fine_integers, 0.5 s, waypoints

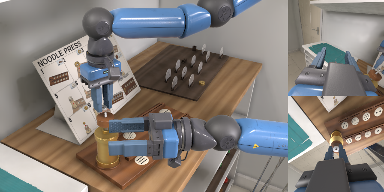R 622 134 213, 1 0 -100, -66 -75 0, 21. L 533 336 270, 96 26 0, 26 -96 0, 63. Base. Camera 384 842 670, 15 -85 -50, -98 -18 1
62167,13442,21295,-29389,11061,-90,2067,53259,33630,26951,-20754,-2767,-20827,6293,0,0,0

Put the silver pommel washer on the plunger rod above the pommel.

61355,14166,21095,-29388,11059,-91,977,53254,33630,26952,-20753,-2765,-20828,6293,-15,0,1
